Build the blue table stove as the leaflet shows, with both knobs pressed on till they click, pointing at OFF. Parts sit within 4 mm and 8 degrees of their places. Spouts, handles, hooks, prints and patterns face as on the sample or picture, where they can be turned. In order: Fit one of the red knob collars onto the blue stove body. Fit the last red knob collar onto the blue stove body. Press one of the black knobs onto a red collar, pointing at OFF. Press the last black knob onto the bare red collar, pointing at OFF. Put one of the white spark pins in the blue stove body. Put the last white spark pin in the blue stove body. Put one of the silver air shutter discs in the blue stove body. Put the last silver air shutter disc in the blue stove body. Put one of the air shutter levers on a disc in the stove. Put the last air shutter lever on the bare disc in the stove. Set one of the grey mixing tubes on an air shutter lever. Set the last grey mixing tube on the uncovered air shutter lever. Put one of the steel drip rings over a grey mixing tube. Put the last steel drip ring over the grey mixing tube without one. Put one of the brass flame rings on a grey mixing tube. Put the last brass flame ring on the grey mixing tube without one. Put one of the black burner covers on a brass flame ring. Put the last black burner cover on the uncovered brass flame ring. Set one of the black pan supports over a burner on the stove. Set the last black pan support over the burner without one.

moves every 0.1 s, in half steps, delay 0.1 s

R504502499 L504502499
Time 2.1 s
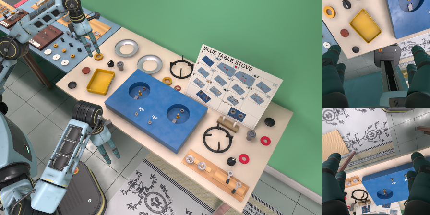C558 R445705340500600500444500583112t519434631i519566631m481566631r481434631e417665271 L415689455500600500556500417112t519566631i519434631m481434631r481566631e352667428

B502498501
B507493503
L506500500 B514487507
B521481511
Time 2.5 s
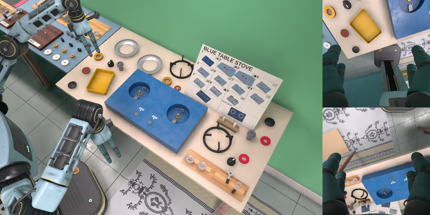C558 R447704341501600500443501582112t519434631i519566631m481566631r481434631e421665271 L416689455501600500556499417112t519566631i519434631m481434631r481566631e355667428

B527476515
B533471519
B538467522
B543464524
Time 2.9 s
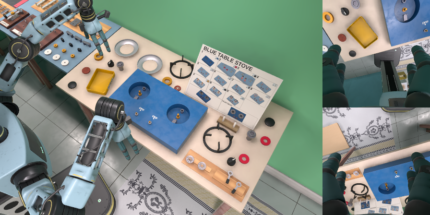C558 R466704345500600500439500579112t519434631i519566631m481566631r481434631e443665274 L429690457501600500561500420112t519566631i519434631m481434631r481566631e369668427

B547461526
B550458529
B552455529
B553454529
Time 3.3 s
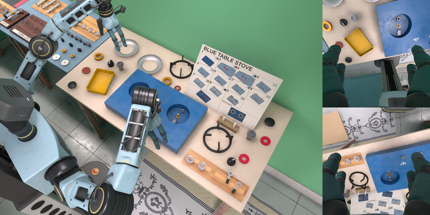C558 R493705354500600500433500574112t519434631i519566631m481566631r481434631e476666279 L447690463500600500567500426112t519566631i519434631m481434631r481566631e388667426

B554454529
B553455529
B552456529
B550458528
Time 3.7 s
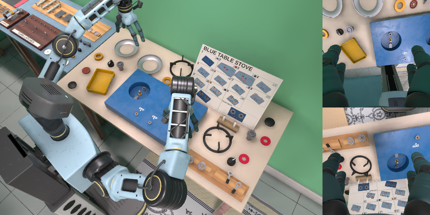C558 R521705366500600500427500568112t519434631i519566631m481566631r481434631e510666290 L466690471500600500573500432112t519566631i519434631m481434631r481566631e410667429

B546460526
B542463523
B537468521
B532471516
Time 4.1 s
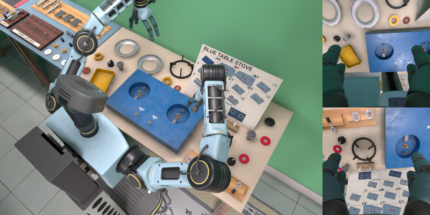C558 R541704375500600500422500563112t519434631i519566631m481566631r481434631e531666298 L479689475500600500578500437112t519566631i519434631m481434631r481566631e423667431

B526476515
B520482512
B512490508
R492498494 B505496503
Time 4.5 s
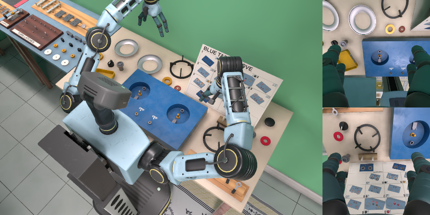C558 R553705383500600500420500560112t519434631i519566631m481566631r481434631e548665306 L487689481500600500580500440112t519566631i519434631m481434631r481566631e434667434

hold
hold
hold
hold
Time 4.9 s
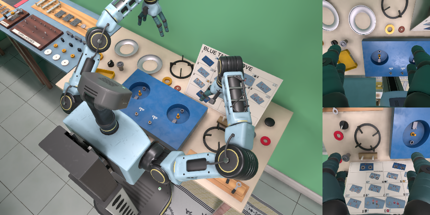C558 R553704383500600500420500560112t519434631i519566631m481566631r481434631e550665307 L487689481500600500580500440112t519566631i519434631m481434631r481566631e435667435

hold
hold
hold
hold
hold
